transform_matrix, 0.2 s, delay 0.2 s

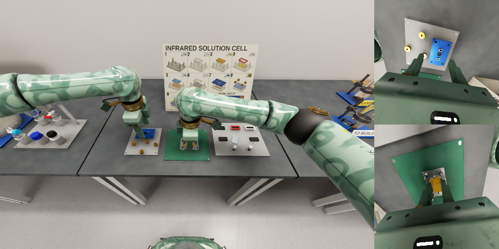R 480 -6 23, 0 1 -100, -100 0 0, 22. L 523 178 58, 1 -1 -100, 100 -1 1, 62. Base. Head 1 49. Camera 192 1 461, 66 1 -75, 1 -100 0
right matrix: -0.003 -1.000 0.005 0.480 -1.000 0.003 0.007 -0.006 -0.007 -0.005 -1.000 0.023; gripper: 0.022
left matrix: 0.011 1.000 0.008 0.523 1.000 -0.011 -0.008 0.178 -0.008 0.008 -1.000 0.058; gripper: 0.062
base: 0.000 0.000 0.000
head: 0.009 0.851

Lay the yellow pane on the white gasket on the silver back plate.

right matrix: -0.003 -1.000 0.003 0.481 -1.000 0.003 0.008 -0.006 -0.008 -0.003 -1.000 0.023; gripper: 0.037
